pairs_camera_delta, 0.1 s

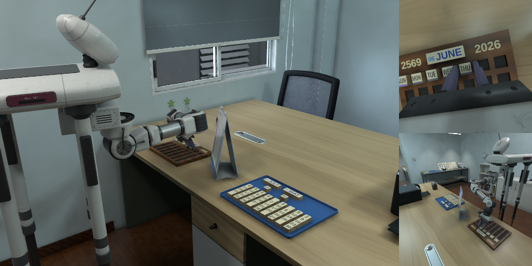R -44 77 2075, 40 73 55, 58 26 -77, 35. Base. Camera 1558, -3 -94 -34

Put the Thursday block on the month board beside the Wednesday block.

position x=+0 y=-2 z=-1 rotation rx=+0.0 ry=-0.1 rz=+0.1 grip=+5 | base forward=+0 left=+0 turn_left=+0.0
